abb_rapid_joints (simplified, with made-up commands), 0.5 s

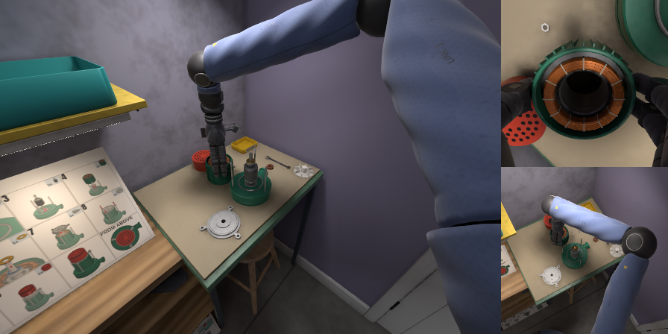R joints 121 13 -120 95 -65 27 -14, 788 17 87, 0 0 -100, -100 -6 0, 102, tips 0 -64 177, 15 60 178, -15 60 178. Torso joints 525. Base. Head -8 36. Camera 143 -16 535, 79 -12 -60, -15 -99 0
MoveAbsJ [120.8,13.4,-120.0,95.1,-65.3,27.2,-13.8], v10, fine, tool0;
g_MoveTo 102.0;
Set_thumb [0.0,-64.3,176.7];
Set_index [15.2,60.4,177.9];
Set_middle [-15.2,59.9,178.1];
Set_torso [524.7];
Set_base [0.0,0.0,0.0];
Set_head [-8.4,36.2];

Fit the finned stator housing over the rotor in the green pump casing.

MoveAbsJ [122.1,13.4,-120.0,95.0,-65.5,28.6,-12.8], v30, fine, tool0;
g_MoveTo 87.5;
Set_thumb [0.0,-30.9,173.8];
Set_index [15.2,32.6,175.9];
Set_middle [-15.2,34.2,176.2];
Set_base [0.0,-0.1,0.0];
Set_head [-8.3,36.2];
